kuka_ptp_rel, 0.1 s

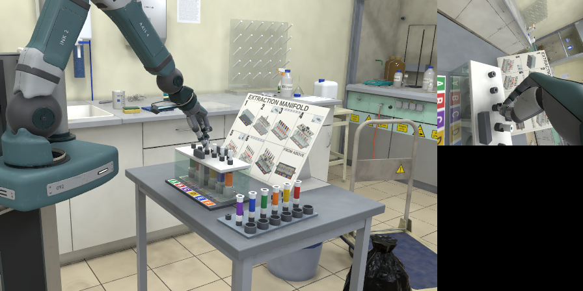R joints -70 16 126 -6 -33, 239 480 158, 37 7 -93, -10 99 3, 2, tips 16 33 124, 16 56 125, 7 44 66. Torso joints 670. Base. Camera 827 -632 464, -43 87 -25, 89 45 3

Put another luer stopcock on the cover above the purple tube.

GRIP(5.9)
SET_thumb({thumb_x -0.1, thumb_y -2.6, thumb_z -0.1})
SET_index({index_x -0.8, index_y 2.3, index_z 0.0})
